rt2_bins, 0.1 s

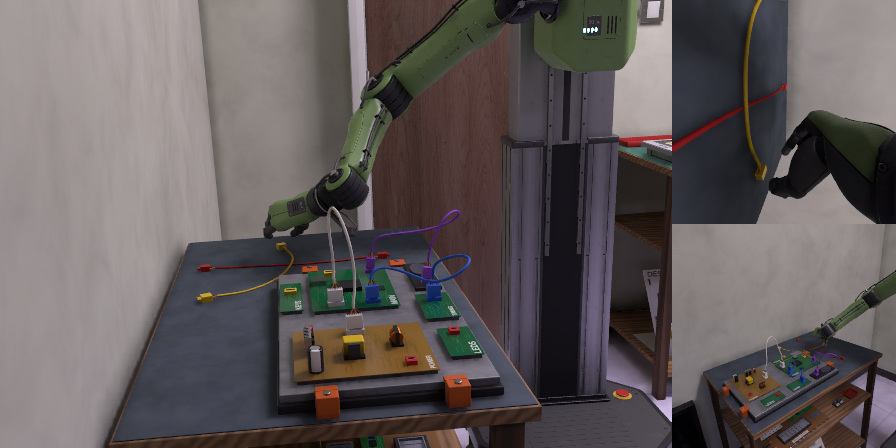R 133 -691 825, -79 -22 -57, 24 -97 4, 23, tips 15 21 125, 15 74 125, 6 44 74, -10 40 66. Base. Camera 1671 -613 1271, -96 3 -27, 4 100 -5

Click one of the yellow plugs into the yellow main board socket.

0 127 129 127 130 128 138 194 128 128 128 128 128 128 128 128 128 128 128 128 128 128 128
